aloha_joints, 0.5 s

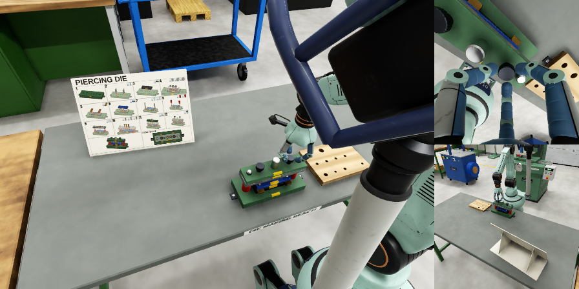R joints -6 -11 129 -1 51 87, 291 33 157, 1 1 -100, 17 -98 0, 30, tips 0 -23 147, 20 12 147, -19 12 147. Torso joints 175. Base. Camera -116 460 759, 64 -25 -73, -34 -94 3
[-0.111, -0.196, 2.254, -0.022, 0.886, 1.517, 0.21, 0.000, -0.023, 0.147, 0.020, 0.012, 0.147, -0.019, 0.012, 0.147, 0.175, 0.000, 0.000, 0.000]

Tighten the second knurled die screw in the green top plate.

[-0.111, -0.194, 2.252, -0.024, 0.889, 0.395, 0.21, 0.000, -0.023, 0.146, 0.020, 0.012, 0.146, -0.020, 0.012, 0.147, 0.175, 0.000, 0.000, 0.000]
